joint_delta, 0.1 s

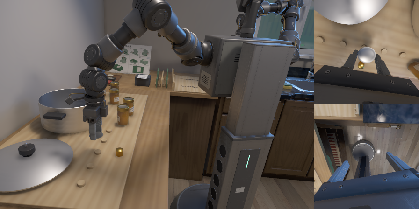R joints 139 28 -97 131 -71 43 -161, 352 -160 335, 0 0 -100, 0 -100 0, 110. L joints 53 145 -120 97 -34 24 -59, -173 689 96, 0 0 -100, 96 -26 0, 51. Torso joints 748. Base. Camera -896 619 508, 91 -20 -37, -19 -98 7

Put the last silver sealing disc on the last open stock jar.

R500499500499500500500500 L436505589521471536578489 B500500500
